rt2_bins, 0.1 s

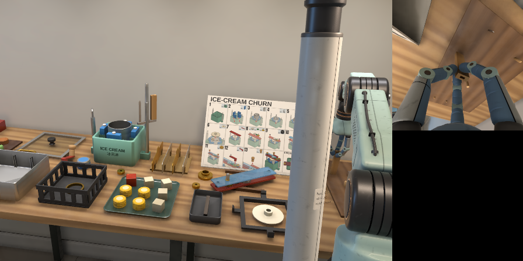R 536 -412 107, 0 0 -100, -43 -90 0, 7, tips 0 -9 145, 12 5 145, -11 5 146. Base. Camera -418 513 679, 87 -30 -39, -31 -95 5

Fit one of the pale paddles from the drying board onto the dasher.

0 128 128 131 128 128 128 255 128 128 128 128 128 128 128 128 128 128 128 128
